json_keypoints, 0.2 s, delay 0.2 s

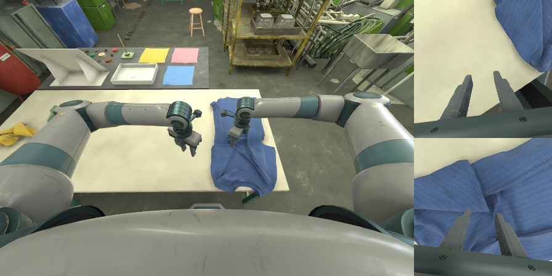R 508 -152 902, 0 0 -100, 85 -53 0, 48. L 421 86 963, 0 0 -100, -50 -87 0, 43. Base. Head 0 58. Camera 125 0 1559, 53 0 -85, 0 -100 0
{"right": {"points": [508.5, -151.7, 1022.0, 479.6, -133.7, 902.0, 537.1, -170.0, 901.9]}, "left": {"points": [420.6, 86.4, 1082.8, 405.0, 59.1, 962.8, 436.3, 113.8, 962.8]}, "base": [0.0, 0.0, 0.000], "head": [-0.002, 1.011]}

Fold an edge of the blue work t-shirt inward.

{"right": {"points": [511.1, -147.6, 996.1, 478.8, -137.5, 876.1, 543.7, -157.8, 876.1]}, "left": {"points": [420.8, 86.3, 1082.7, 405.2, 59.1, 962.7, 436.5, 113.8, 962.8]}, "base": [-0.1, 0.0, 0.000]}
